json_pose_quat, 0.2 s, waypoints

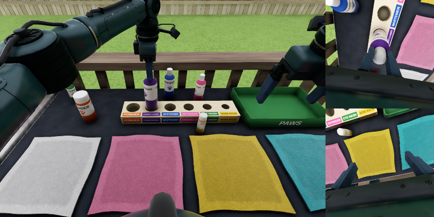R 406 -293 253, 17 0 -98, -1 -100 0, 110. L 610 44 198, -1 0 -100, -100 0 1, 27. Base. Head 0 42. Camera 113 0 481, 74 0 -67, 0 -100 0
{"right": {"position": [0.406, -0.293, 0.253], "rotation": [0.000, 0.996, -0.004, 0.088], "gripper": 0.110}, "left": {"position": [0.610, 0.044, 0.198], "rotation": [0.001, 0.708, -0.706, -0.003], "gripper": 0.027}, "base": [0.000, 0.000, 0.000], "head": [-0.001, 0.731]}

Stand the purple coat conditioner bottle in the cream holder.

{"left": {"position": [0.610, 0.044, 0.191], "rotation": [0.002, 0.709, -0.705, -0.003], "gripper": 0.022}, "head": [-0.004, 0.733]}
